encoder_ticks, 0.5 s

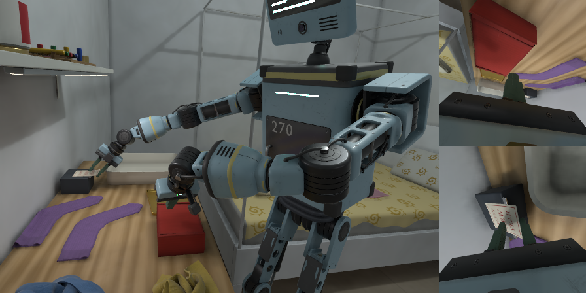R joints 65 53 -74 29 107 -29 -110, 573 -687 85, 63 -16 -76, -71 27 -65, 29. L joints 78 9 -86 70 98 -55 -47, 474 -108 157, -9 -61 -79, 99 -15 0, 0. Torso joints 513. Base. Camera 796 560 523, -57 -78 -24, -82 57 7
2791,2647,1208,2374,3269,1720,797,29,2940,2147,1070,2842,3163,1419,1513,0,513,0,0,2048

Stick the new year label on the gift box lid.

2806,2675,1184,2424,3234,1721,860,13,2940,2147,1070,2842,3163,1419,1513,0,513,0,0,2048
